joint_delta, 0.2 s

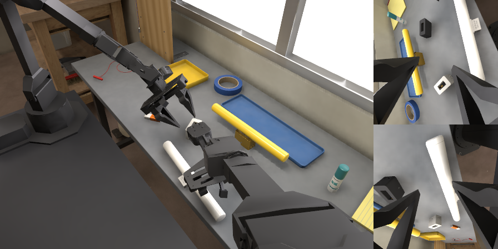R joints 61 25 96 -2 43 -18, 305 -44 76, 15 22 -96, -98 19 -11, 56. L joints 46 1 126 33 12 65, 351 140 144, 38 -55 -74, -61 45 -65, 56. Camera 0 -352 677, 43 60 -68, 80 -60 -1

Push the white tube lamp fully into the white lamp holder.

R528490559455442525500 L500500500500500500499
